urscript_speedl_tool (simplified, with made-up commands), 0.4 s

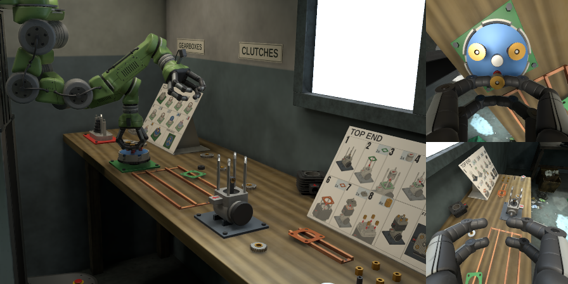R -58 217 1559, 58 59 -56, -70 0 -72, 28, tips 18 -22 131, 18 22 130, -18 22 131, -18 -22 130. L -313 471 1824, 0 100 0, 100 0 -3, 14, tips 19 15 130, 18 -15 129, -18 -5 129, -18 5 129. Base. Camera 548, 0 23 97, 100 -1 0

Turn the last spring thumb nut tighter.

right: speedl(in_tool([0.000, 0.000, 0.000, 0.00, 0.00, 0.00]), a=5)
right: rq_move(199)
right: set_thumb([0.000, 0.000, 0.000])
right: set_index([0.000, 0.000, 0.000])
right: set_middle([0.000, 0.000, 0.000])
right: set_ring([0.000, 0.000, 0.000])
left: speedl(in_tool([0.000, -0.005, 0.000, 0.01, 0.02, 0.34]), a=5)
left: rq_move(255)
left: set_thumb([0.000, 0.000, 0.000])
left: set_index([0.000, 0.000, 0.000])
left: set_middle([0.000, 0.000, 0.000])
left: set_ring([0.000, 0.000, 0.000])
set_base([0.000, 0.000, 0.000])
